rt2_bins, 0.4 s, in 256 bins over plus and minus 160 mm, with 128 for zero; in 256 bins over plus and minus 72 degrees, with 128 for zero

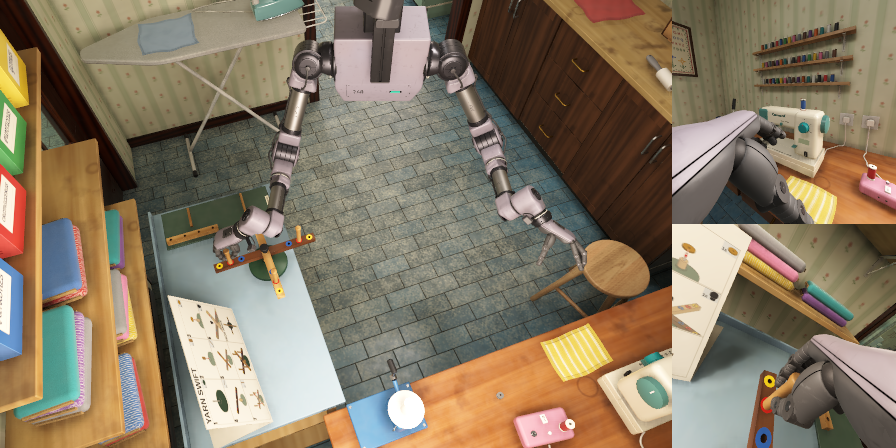R 491 -516 148, 6 -9 -99, 9 -99 10, 12, tips 15 32 124, 21 59 125, 5 59 125, -12 42 56, -28 39 51. L 589 559 294, 70 5 -71, -29 -89 -35, 96, tips 15 12 123, 26 -105 124, 5 -106 125, -16 -106 122, -40 -102 103. Base. Camera 1272 -108 1573, -54 -2 -84, -1 100 -1

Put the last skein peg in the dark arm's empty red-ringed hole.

0 119 138 178 128 128 128 150 128 116 128 129 140 128 128 141 128 128 126 135 129 127 131 128 128 128 128 128 128 0 128 128 128 128 128 128 128 128 128 128 128 128 128 128 128 128 128 128
